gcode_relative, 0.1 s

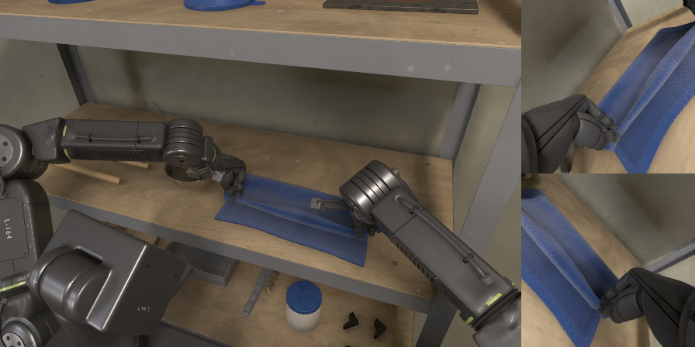R 432 -241 41, 0 -2 -100, 100 6 0, 0, tips 12 33 105, 18 44 106, 3 43 108, -11 38 102, -23 40 92. L 459 33 39, 0 0 -100, -95 31 0, 0, tips 15 -32 105, 18 -45 106, 3 -42 106, -11 -38 102, -23 -40 92. Camera -87 -274 558, 73 32 -60, 37 -93 -5

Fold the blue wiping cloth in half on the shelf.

G4 P0
